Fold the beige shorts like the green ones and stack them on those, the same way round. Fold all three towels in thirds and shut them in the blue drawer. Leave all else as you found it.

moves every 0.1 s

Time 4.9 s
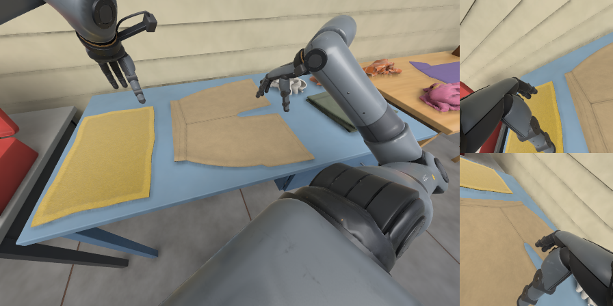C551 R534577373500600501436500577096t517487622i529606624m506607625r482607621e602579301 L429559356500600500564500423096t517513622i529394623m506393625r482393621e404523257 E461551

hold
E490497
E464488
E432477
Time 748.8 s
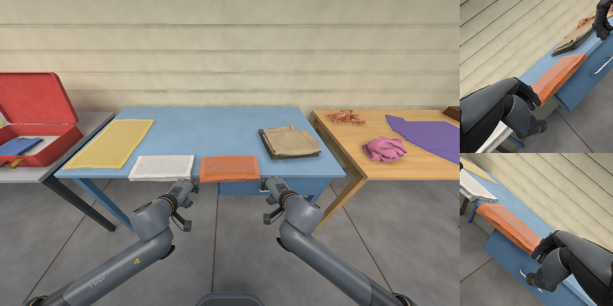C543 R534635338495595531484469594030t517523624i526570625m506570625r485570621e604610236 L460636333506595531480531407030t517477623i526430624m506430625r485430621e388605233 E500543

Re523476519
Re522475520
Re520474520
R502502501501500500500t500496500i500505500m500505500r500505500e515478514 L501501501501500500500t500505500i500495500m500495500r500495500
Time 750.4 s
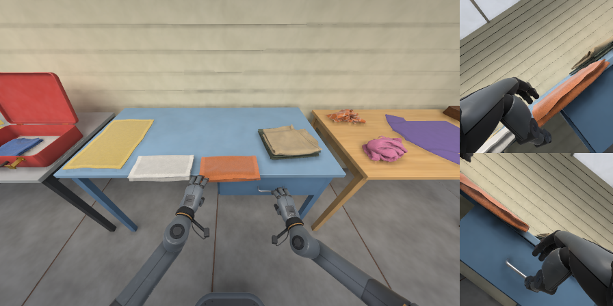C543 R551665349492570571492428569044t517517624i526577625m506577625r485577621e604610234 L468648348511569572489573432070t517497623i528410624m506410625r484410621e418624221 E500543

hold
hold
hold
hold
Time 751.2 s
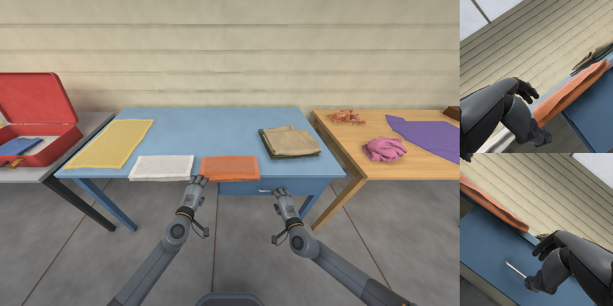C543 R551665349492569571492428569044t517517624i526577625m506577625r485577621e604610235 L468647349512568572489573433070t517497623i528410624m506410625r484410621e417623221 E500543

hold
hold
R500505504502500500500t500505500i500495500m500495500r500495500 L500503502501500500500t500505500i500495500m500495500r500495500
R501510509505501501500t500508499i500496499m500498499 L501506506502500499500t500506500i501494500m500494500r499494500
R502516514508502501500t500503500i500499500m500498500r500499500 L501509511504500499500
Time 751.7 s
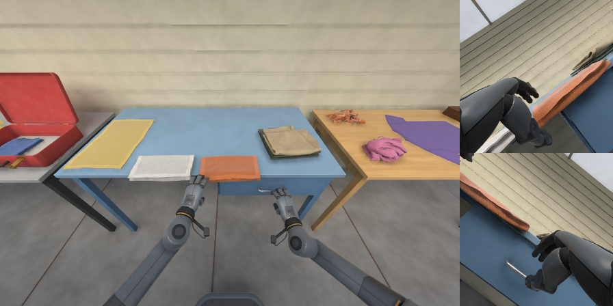C543 R551667351492567574493426566037t517520623i526574624m506574624r485574621e603611238 L468648350512567573489574434078t517501623i528406624m506407625r483406621e415623224 E500543

R503521518511503501500t500503500i500498500m500499500r500499500 L501511516505500499500t500502500
R503522520513503501500t501511498i499493499m500496499r500499500 L501511519506500499500m500499500
R502520521513502501500t500501500i500499500m500499500 L501509522506500499500
R500517521508502500500t500508499i500496500m500497500 L501506525504501499500
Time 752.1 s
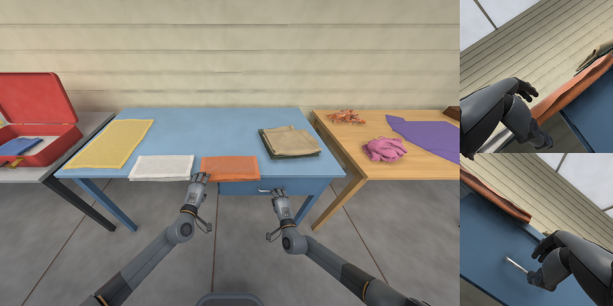C543 R552675360494552585497414552026t517528622i526569624m506572624r485573621e594617249 L469652358513560579491580441082t517503623i528404624m506404625r483404621e410622237 E500543

R499514521504502500500t499494501i500503501m500500501 L501505528502501500500
R500512519502501500500 L501503529501500500500
R500509517501501500500 L501502528
R500506513501501500500 L500500522
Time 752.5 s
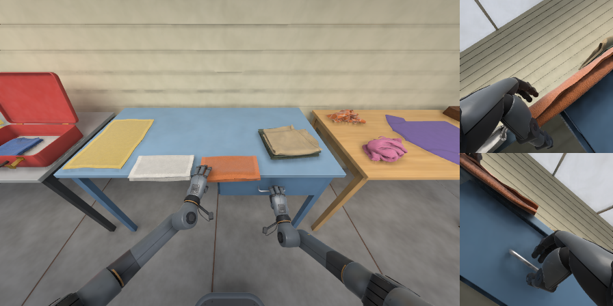C543 R552680368495548588498412547032t516523623i526572625m506572625r485572621e586619259 L469654370513558581491582443082t517503623i528404624m506404625r483404621e411621249 E500543

R500504508 L499500515501500500500
R500502503 L499500508
R500500501 L500499502500500500500
hold
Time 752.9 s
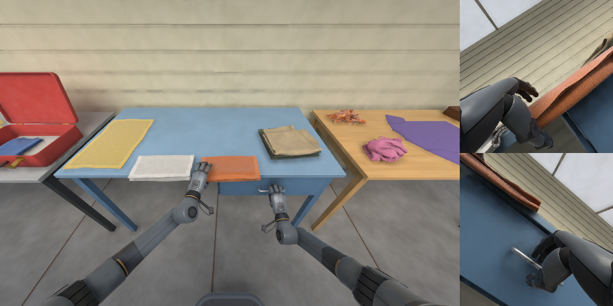C543 R552681371496547588498412547033t516522623i526572625m506572625r485572621e584620262 L469654375514557581491582444082t517503623i528404624m506404625r483404621e411621254 E500543

hold
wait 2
L500500500
R501500500
hold
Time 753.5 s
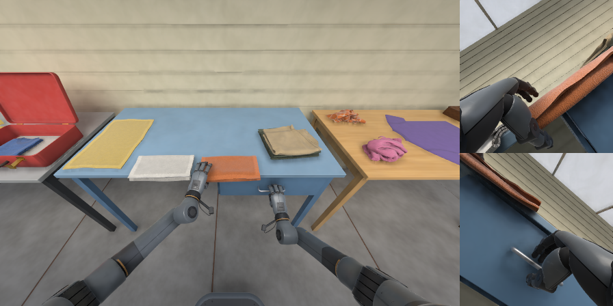C543 R552681371496547588498412547033t516522623i526572625m506572625r485572621e584620262 L469654375514557581491582443082t517503623i528404624m506404625r483404621e411621254 E500543

hold
hold
R500500501t500505500i500495500m500495500r500495500 L500497500499500500500t500494500i499507500m500505500r500505500e503502496
R500500503 L500493500e504503494
R500500502i499495500m500495500r500495500 L500491500499500501500i499506500r500505500
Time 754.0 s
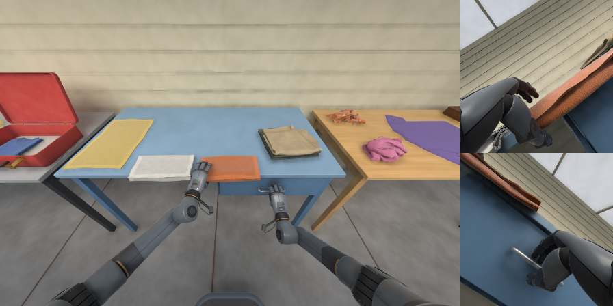C543 R552681371496547588498412547026t516525623i525569625m506568625r485569621e583620263 L469653375514558580491581443073t517498624i528409624m506408625r483408621e412622252 E500543

Rt500504500i499495500m500495500r500495500 L500491500498500501500t500495500i499506500m500505500r500505500
Ri499495500m500495500r500495500 L500492500t500495500i499506500m500505500r500505500
Rt500503500i499494500m500495500r500495500 L501492499499500500500t500495500i499506500m500505500r500505500
Rt500504500i499494500m500495500r500495500 L500491499499500500500t500495500i499506500m500505500r500505500
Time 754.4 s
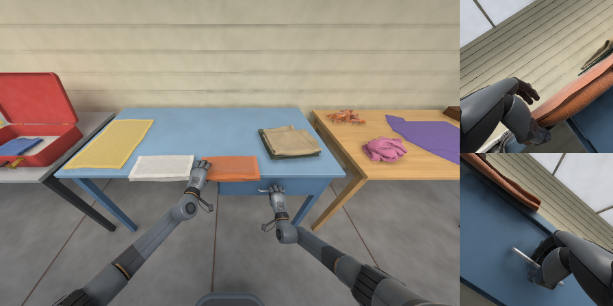C543 R552681372496547588498412547017t516529623i525563625m506562625r486563621e583620263 L469649375513560579490580441062t517493623i527416624m506413625r484413621e414623250 E500543

Ri499494500m500495500r500495500 L500492499498500500500t500495500i499506500m500505500r500505500
Rt500504500i499494500m500494500r500495500 L500495500498500500500t500495500i500505500m500505500r500505500
Rt500504500i499494500m500494500r500495500 Lt500496500i500505500m500505500r500505500
Rt500504500i500497499m500494499r500497500 L500499500499500501500t500496500i500504500m500505500r500505500
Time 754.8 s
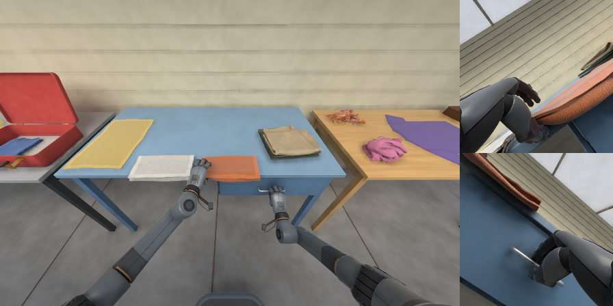C543 R552681372496547588498412547006t517533623i524556625m506556625r486558621e583620263 L469647375513562577490578439051t517488623i526423624m506419625r484419621e416624248 E500543

Rt500504500i500499499m500500499r500501500 L500500499498500501500t500496500i500504500m500505500r500505500
Rt500504500 L500500499498500500500t500496500i500504500m500505500r500505500
Rt501509497i499492497m500496498r500498499 L500500499498500500500t500496500i500504500m500505500r500505500
Rt502517493i499485495m500491497 Lt500496500i500504500m500505500r500505500
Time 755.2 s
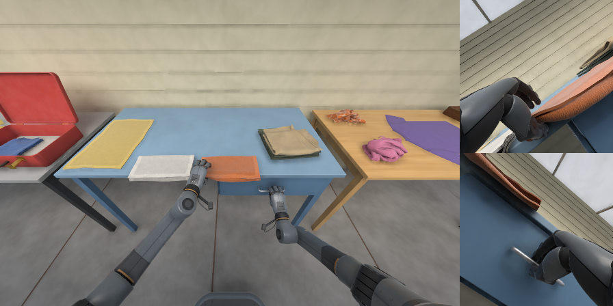C543 R552681372496547588498412547002t517537623i524556625m506556625r486558621e583620263 L469647374513565575489576436041t517484624i526428624m506425625r485425621e418625246 E500543

Rt504525488i498480492m500488495r500495498 L500500498499500500500t500496500i500504500m500506500r500505500
Lt500496500i500504500m500506500r500505500
Rm500493497 L500501497t500496500i500504500m500506500r500505500
Rm500496498 L499502497t500495500i500504500m500506500r500505500
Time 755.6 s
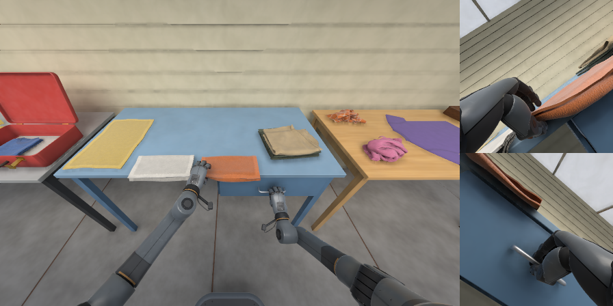C543 R552682371496547588498412547000t517541622i524551624m506550623r487555620e583620263 L469648373513565575489576436030t517479624i525433624m506433625r486432621e419626244 E500543

L499502497t499495500i500504500m500506500r500505500
Rt503521490m500496498 L500502497t499495500i500504500m500506500r500505500
L500502497t500495500i500504500m500506500r500505500
L499502497t500495500i500504500m500506499r500505500
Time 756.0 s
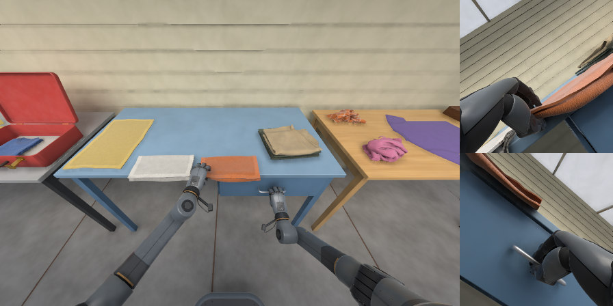C543 R552682371496547588498412547000t517541622i524551624m506549623r487555620e583620263 L469649372513565575489576436019t517474624i525437624m506439625r486438621e418625244 E500543

L499502497t500495500i500504500m500506499r500505500
L499502498t500494500i500505500m500506500r500505500
Lt500494500i500505500r500505500
Lt500493500i500505500r500505500
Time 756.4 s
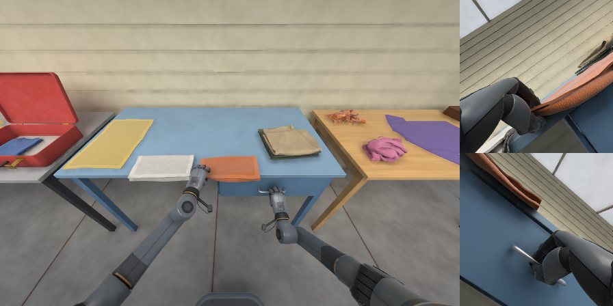C543 R552682371496547588498412547000t517541622i524551624m506549623r487555620e583620263 L469649372513565575489576436012t517471624i525441625m506443626r487444621e417625244 E500543

L500501499t500492500i499506500m500501499r500505500
Lt500496499i499507499r500506500
Lt500493498i500505499m500504498r501506500
Lt501482495i499510496m500509497
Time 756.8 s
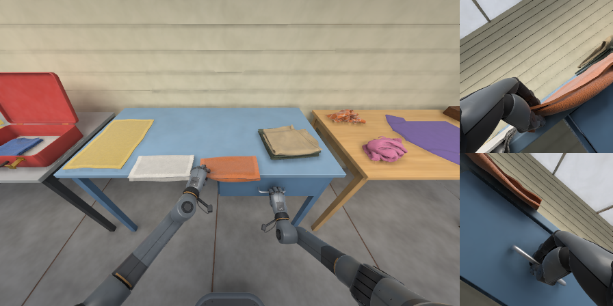C543 R552682372496547588498412547000t517541622i524551624m506549623r487555620e583620263 L469649372513565575489576436010t516470625i524443626m506443626r487449622e417625244 E500543

Lt503472491i499515494m500511496
Lt504465486i498519492m500513495
Lm500513494
hold
Rm500497499 Lt504467486
hold
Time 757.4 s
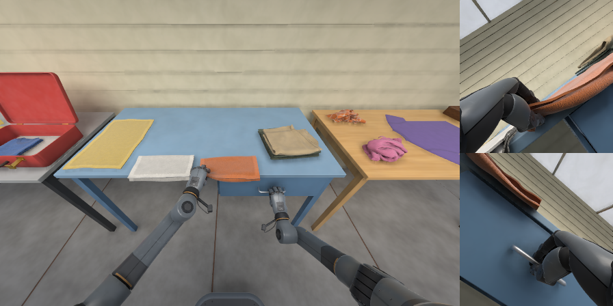C543 R552682372496547588498412547000t517540622i524551624m506549623r487554620e583620263 L469649372513565575489576436006t516467625i524444626m506444626r487449622e417625244 E500543

R500497497
R500497495t503522490m500495497 L500500500
R500497493
R500496492 L499499499m500513494
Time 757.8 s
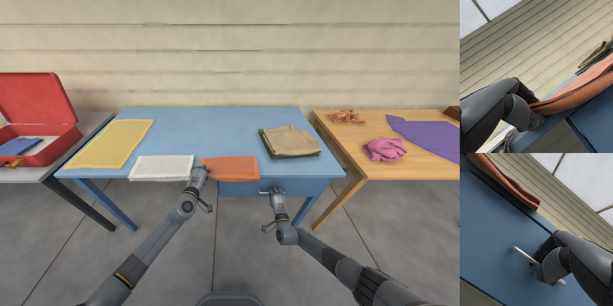C543 R552682370496547588498412547000t517540622i524551624m506549623r487554620e583620262 L469649372513565575489576436006t516467625i524444626m506444626r487450622e417625244 E500543

R500496492 L499499499
R500496493 L499498499
R500496493 L499498499
R500496492 L500498499
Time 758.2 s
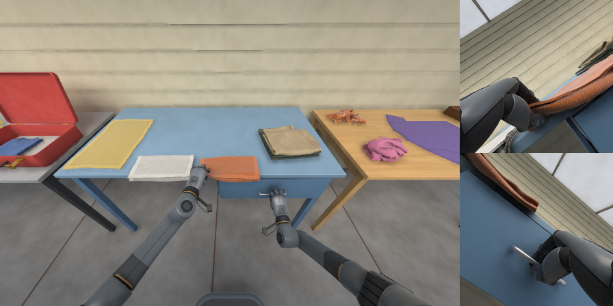C543 R552682367496547588498412547000t517540622i524551624m506549623r487554620e585620259 L468648372513565575489576436006t516467625i524445626m506444626r487450622e418625243 E500543

R500496492 L500498499
R500496493
R500496493
R500496492
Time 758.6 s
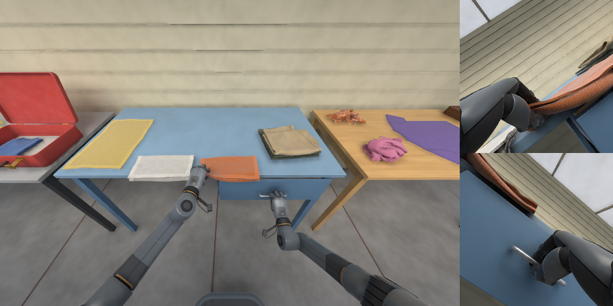C543 R552682365496547588498412547000t517540622i524551624m506549623r487554620e586620257 L468648372513565575489576436006t516467625i524445626m506444626r487450622e418625243 E500543

R500496492
R500496492
R500496492
R500496492
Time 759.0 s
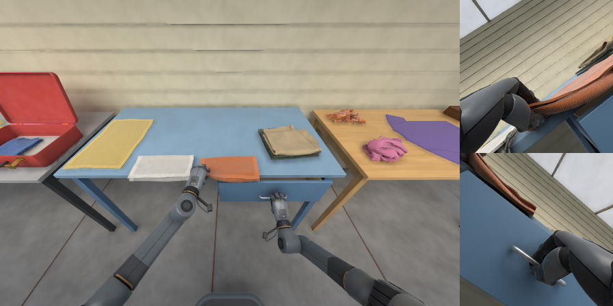C543 R552682362496547588498412547000t517540622i524551624m506549623r487554620e587620255 L469648372513565575489576436006t516467625i524445626m506444626r487450622e418625243 E500543

R500496492
R500496492
R500496493i499486494m500494497
R500496493
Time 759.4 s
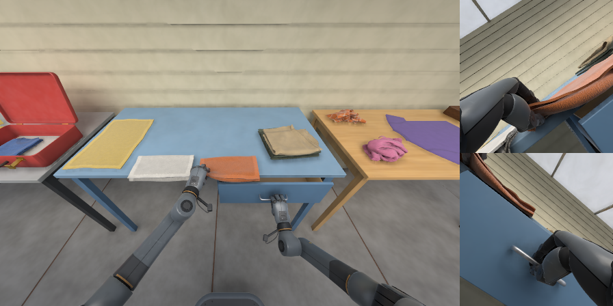C543 R552682360496547588498412547000t517540622i524551624m506548623r487554620e588620253 L469648372513565575489576436006t516467625i524445626m506444626r487450622e418625243 E500543

R500496492
R500497492
R500497492
R500496493
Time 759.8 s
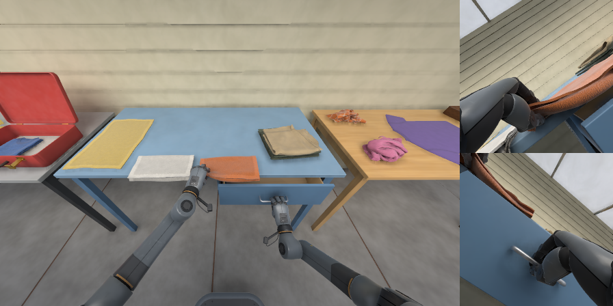C543 R552682357496547588498412547000t516540622i524551624m506548623r487554620e589620252 L469648372513565575489576436006t516467625i524445626m506444626r487450622e418625243 E500543

R500496495
hold
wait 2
L500499498
L500499497
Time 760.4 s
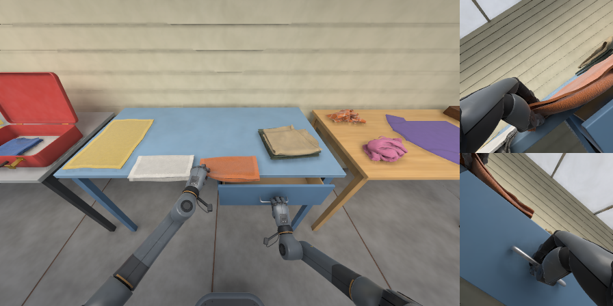C543 R552682357496547588498412547000t516539622i524551624m506548623r487554620e589620251 L469648371513565575489576436006t516467625i524445626m506444626r487450622e418625243 E500543

Rm500494496
hold
hold
R500497491
R500497484
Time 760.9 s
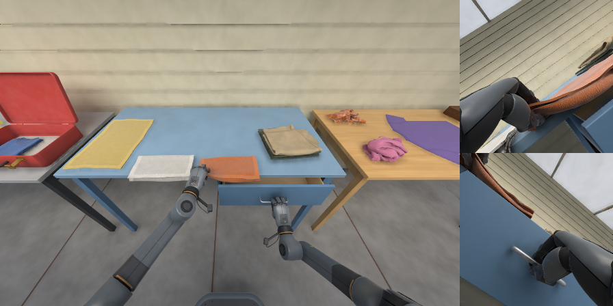C543 R552682356496547588498412547000t516540622i524551624m506548623r487554620e589620250 L469648371513565575489576435006t516467625i524445626m506444626r487450622e418625242 E500543

R500497475m500494496r500500501e507499479 Lt504466486
R500497469
R500497466r500499500 Li498519492
R500497467r500497499
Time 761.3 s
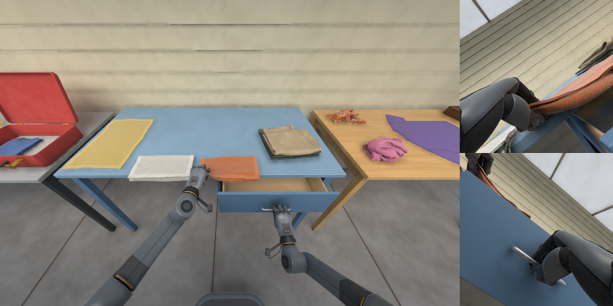C543 R552682345496547588498412547000t516539622i524551624m506548623r487554620e592619242 L469648371513565575489576436006t516466625i524444626m506444626r487450622e418625243 E500543

R500497467 Lm500514494
R500497466
R500497466
R499497466 Li498520491
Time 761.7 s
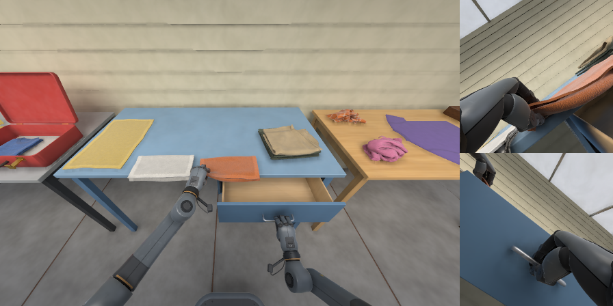C543 R552682331496547588498412547000t516539622i524551624m506548623r487553620e595617234 L469648371513565575489576436006t516467625i524445626m506444627r487450622e418625243 E500543

R499497466
R500498466
R500498466
R499498467
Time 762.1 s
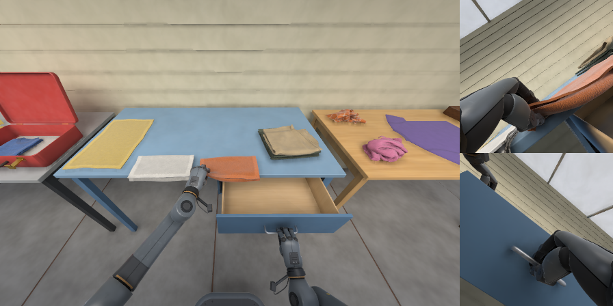C543 R553682318496547588498412547000t516539622i524550624m506548623r487553620e598614226 L469648371513565575489576436006t516467625i524445626m506444627r487450622e418625243 E500543

R499498473e501495482
R499498480e501496486
R499498488 L499499499
hold
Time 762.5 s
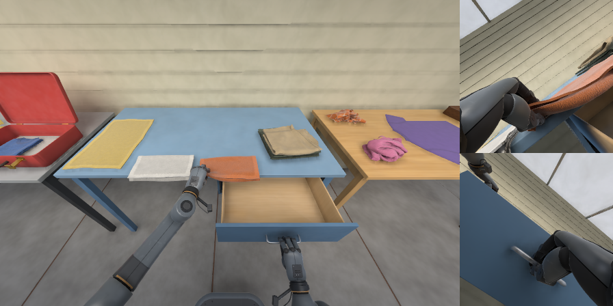C543 R553682310496547588498412547000t516539622i524550624m506548622r487553620e598613222 L469648371513565575489576436006t516467625i524445626m506444627r487450622e418625243 E500543

Lr500502499
hold
hold
R500497496
R500497494
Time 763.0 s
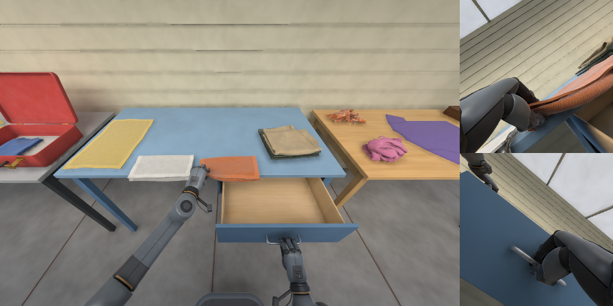C543 R553682309495547588498412547000t516539622i524550624m506548622r487553620e598613221 L468648371513565575489576436006t516467625i524445626m506444627r487451622e418625243 E500543

R499498492
R499498492
R499497492
R499497492
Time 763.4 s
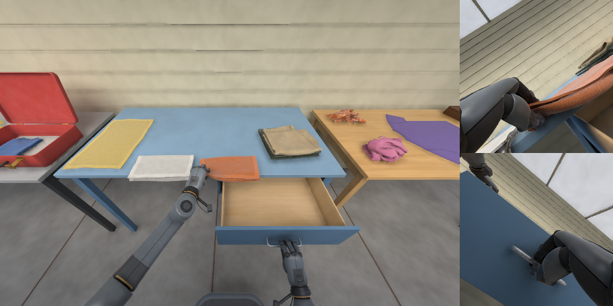C543 R553682307496547588498412547000t516539622i524550624m506548622r487553620e598612220 L468648371513565575489576436006t516467625i524445626m506444627r487451622e418625243 E500543

R499498492t503522491i499488494m500493495r500498499
R499498492
R499497491
R499498491
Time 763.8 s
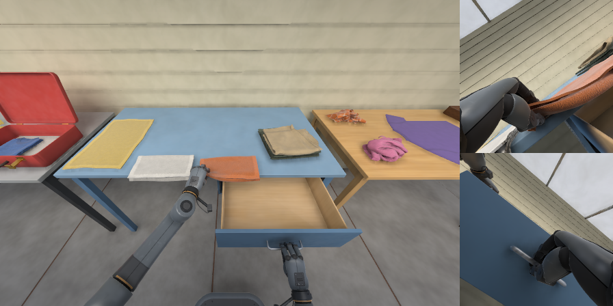C543 R553682304496547588498412547000t516539622i524550623m506547622r487552620e598612219 L468648371513565575489576436006t516467625i524445626m506444627r487451622e418625243 E500543

R499498492
R499498492
R499498492
R499498492
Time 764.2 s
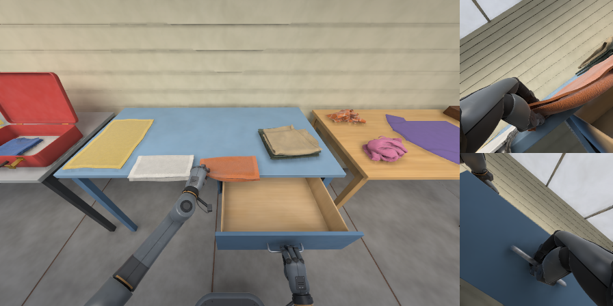C543 R553682302496547588498412547000t516539622i524550623m506547622r487552620e598611218 L468648371513565575489576436006t516467625i524445626m506444627r487451622e418625243 E500543

R499497492
R499497492
R499498492
R499498492
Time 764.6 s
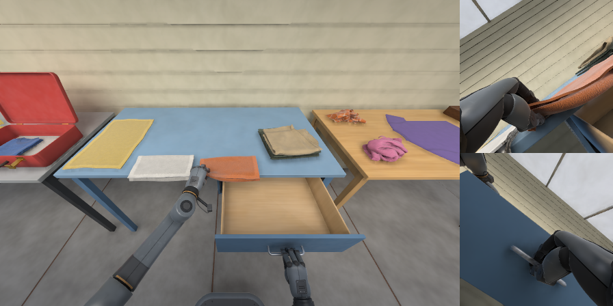C543 R553682299496547588498412547000t516539622i524550623m506547622r487552620e599611217 L468648371513565575489576436006t516467625i524445626m506444627r487451622e418625243 E500543

R499497491
R499497492
R499498492t504523490i499489496r500498499
R499498492
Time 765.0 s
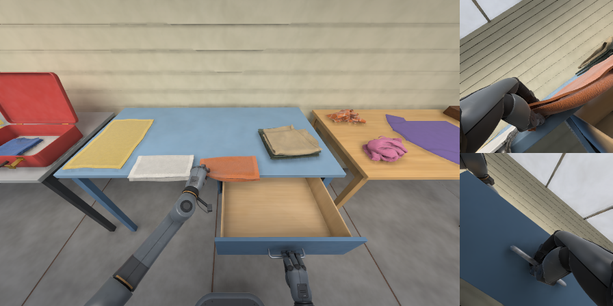C543 R553682297495547588498412547000t516539622i524550624m506547622r487552620e599610216 L468648371513565575489576436006t516467625i524445626m506444627r487451622e418625243 E500543

R499497492
R499497492
R499498492
R499498492
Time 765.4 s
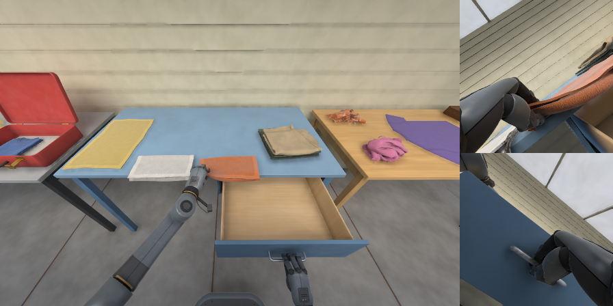C543 R553682294495547588498412547000t516539622i524550624m506547622r487552619e599610215 L468648371513565575489576436006t516467625i524445626m506444627r487451622e418625243 E500543

R499497492
R499497491
R499498491
R499498492
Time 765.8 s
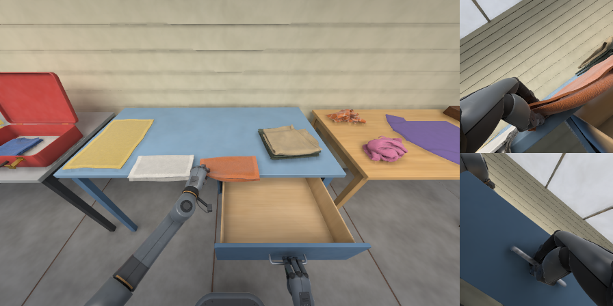C543 R553682292495547588498412547000t516539622i524550624m506547622r487552619e599609214 L468648371513565575489576436006t516467625i524445626m506444627r487451622e418625243 E500543

R499497492
R499497492
R499498492
R499498492
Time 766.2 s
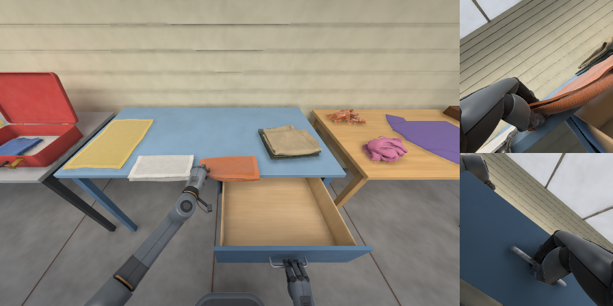C543 R553682289495547588498412547000t516539622i524550624m506547622r487552619e599609213 L468648371513565575489576436006t516467625i524445626m506444627r487451622e418625243 E500543

R499497491
R499497491
R499497492
R499498492
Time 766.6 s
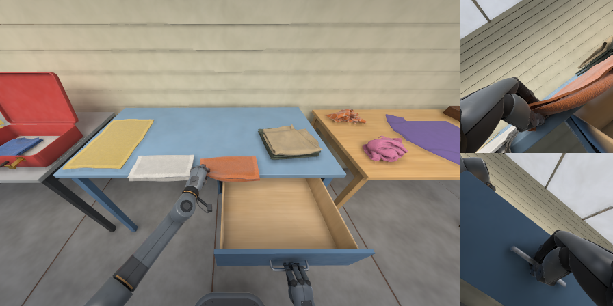C543 R553682287495547588498412547000t516539622i524550624m506547622r487552619e599608212 L468648371513565575489576436006t516467625i524445626m506444627r487451622e418625243 E500543

R499497492
R499497491
R499497492
R499497492
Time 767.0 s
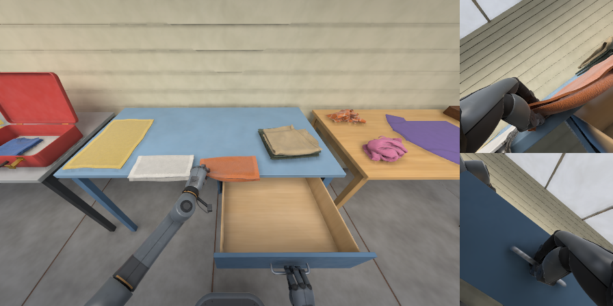C543 R553682284495547588498412547000t516539622i524550624m506547622r487552619e599608211 L468648371513565575489576436006t516467625i524445626m506444627r487451622e418625243 E500543

R499497492
R499497491
R499497491
R499497491
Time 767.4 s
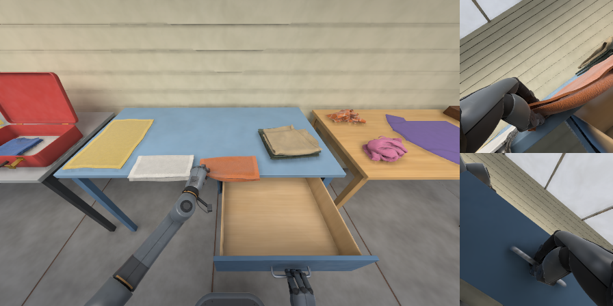C543 R553682282495547588498412547000t516539622i524550624m506547622r487552619e599608210 L468648371513565575489576436006t516467625i524445626m506444627r487451622e418625243 E500543

R499497492
R499497492
R499497491
R499497491
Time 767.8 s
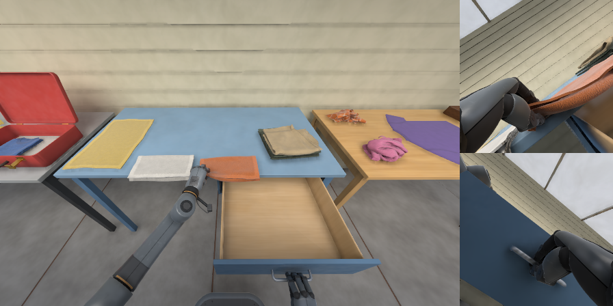C543 R553682279495547588498412547000t516539622i524550624m506547622r487552619e599607209 L468648371513565575489576436006t516467625i524445626m506444627r487451622e418625243 E500543

R499497491
R499497492
R499497492
R499497492
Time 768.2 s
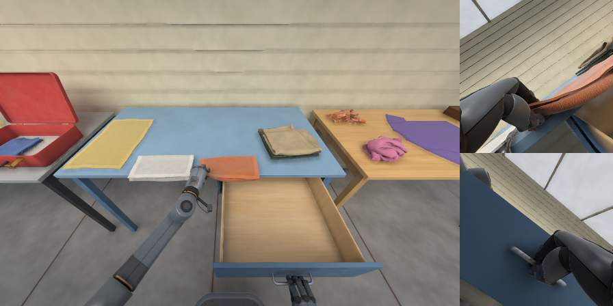C543 R553682277495547588498412547000t516539622i524550624m506547622r487552619e599607208 L468648371513565575489576436006t516467625i524445626m506444627r487451622e418625243 E500543

R499497491m500494497r500497499
R499497491
hold
hold
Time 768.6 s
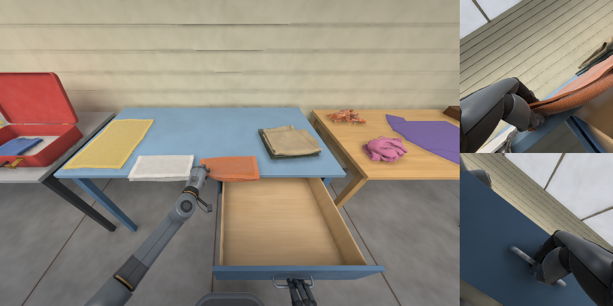C543 R553682275495547588498412547000t516539622i524550624m506547622r487551620e598607207 L468648371513565575489576436006t516467625i524445626m506444627r487451622e418625243 E500543

hold
R499498498t503518493i499491496m500496497r500498499
Rt501506498i500497499m500499499r500499500
Rt500499500i500501500m500501500r500501500
R499499497t500499500m500501500r500502500
Rt500499500i500502500m500502500r500502500
Rt500499500i500503500m500502500r500503500
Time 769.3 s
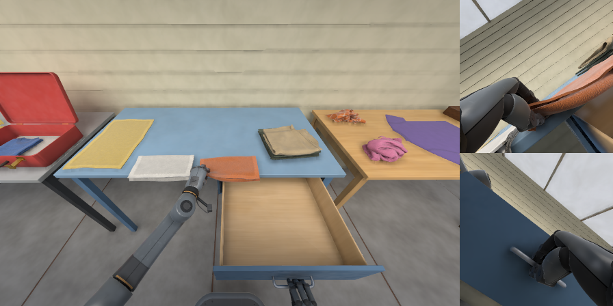C543 R553682275495547588498412547000t516535623i524552624m506549623r487553620e599607207 L469648371513565575489576436006t516467625i524445626m506444627r487451622e418625243 E500543

R500498495t500495500i501508500m500508501r499506500
R500496491t501488500i502517501m500519502r499511501
R500494487t501480500i501514500m500523500r499515501
R500491487t501479500i502519500m500523499r498518501e502491490
